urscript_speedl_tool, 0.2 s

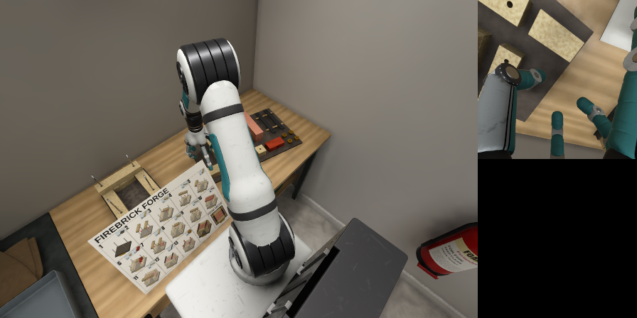R -172 759 622, 0 100 -1, -99 0 -16, 58, tips 0 -37 147, 112 -37 129, 22 30 147, -22 30 147, -113 -37 129. Base. Camera 900, 0 80 61, 100 0 0

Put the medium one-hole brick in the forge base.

speedl(in_tool([-0.033, -0.218, 0.061, -0.03, 0.00, 1.28]), a=5)
rq_move(162)
set_thumb([0.000, 0.000, 0.000])
set_index([0.000, 0.000, 0.000])
set_middle([0.000, 0.000, 0.000])
set_ring([0.000, 0.000, 0.000])
set_little([0.000, 0.000, 0.000])
set_base([0.000, 0.000, 0.00])
